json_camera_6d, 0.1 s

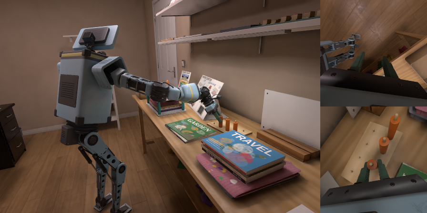R 388 85 1170, 57 82 1, -45 32 -83, 24. L -521 -275 1738, 9 95 30, 63 -29 72, 50. Base. Camera 535, -7 -95 -31
{"right": {"position": [0.388, 0.085, 1.170], "rotation": [0.688, -0.472, -0.552, -0.450, 0.320, -0.834], "gripper": 0.024}, "left": {"position": [-0.521, -0.275, 1.738], "rotation": [-0.767, -0.125, 0.629, 0.635, -0.287, 0.717], "gripper": 0.050}, "base": [0.000, 0.000, 0.000]}

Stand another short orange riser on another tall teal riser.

{"right": {"position": [0.388, 0.085, 1.170], "rotation": [0.689, -0.470, -0.553, -0.453, 0.317, -0.833], "gripper": 0.000}, "left": {"position": [-0.521, -0.275, 1.738], "rotation": [-0.767, -0.125, 0.629, 0.635, -0.287, 0.717], "gripper": 0.050}, "base": [0.000, 0.000, 0.000]}
